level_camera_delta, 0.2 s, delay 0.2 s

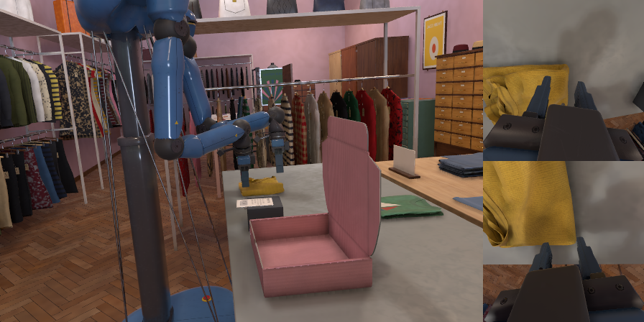R -10 365 1454, 1 98 21, 6 21 -98, 43. L 136 333 1480, 1 98 -21, -11 -21 -97, 42. Base. Camera 430, -1 19 98, 100 7 0

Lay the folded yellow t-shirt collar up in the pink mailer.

R501531498500499502497 L500500500 B500500500
